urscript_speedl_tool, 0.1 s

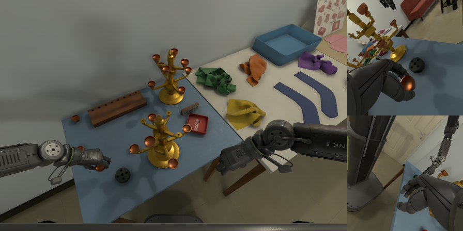R 181 546 167, 0 100 0, -97 0 -26, 20, tips 13 23 105, 20 56 105, 5 56 106, -8 34 55, -18 33 50. L -296 658 213, 0 100 0, -96 0 -27, 33, tips 12 -15 104, 20 -60 106, 5 -60 105, -8 -34 50, -18 -33 45. Base. Head 0 54. Camera 728, 0 81 58, 100 0 0

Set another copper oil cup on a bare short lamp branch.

speedl(in_tool([0.000, 0.000, 0.000, 0.00, 0.00, 0.00]), a=5) # right
rq_move(189) # right
set_thumb([0.000, 0.000, 0.000]) # right
set_index([0.000, 0.000, 0.000]) # right
set_middle([0.000, 0.000, 0.000]) # right
set_ring([0.000, 0.000, 0.000]) # right
set_little([0.000, 0.000, 0.000]) # right
speedl(in_tool([0.048, -0.116, -0.204, 0.00, 0.00, 0.13]), a=5) # left
rq_move(199) # left
set_thumb([0.000, 0.000, 0.000]) # left
set_index([0.000, 0.000, 0.000]) # left
set_middle([0.000, 0.000, 0.000]) # left
set_ring([0.000, 0.000, 0.000]) # left
set_little([0.000, 0.000, 0.000]) # left
set_base([0.000, 0.000, 0.00])
set_head([0.00, 0.00])
